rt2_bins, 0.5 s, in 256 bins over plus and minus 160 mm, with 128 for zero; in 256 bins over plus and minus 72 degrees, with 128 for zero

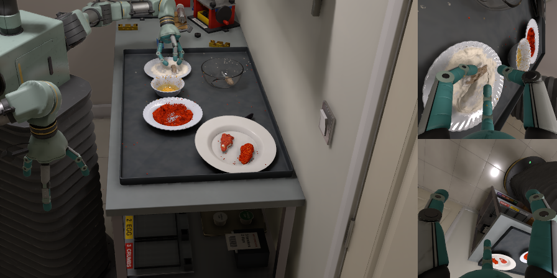R 417 -319 230, 0 0 -100, -50 86 0, 142, tips 0 -82 147, 71 41 147, -71 41 147. L 188 652 55, 49 -55 -68, 53 -43 73, 42, tips 0 29 147, 25 -14 146, -25 -14 146. Base. Camera 1189 -1066 1108, -35 73 -59, 89 46 3

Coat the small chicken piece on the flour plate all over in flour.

0 128 128 128 128 128 128 0 128 128 128 128 128 128 128 128 128 127 129 113 128 123 123 195 128 124 128 125 130 128 132 130 128 128 128 128
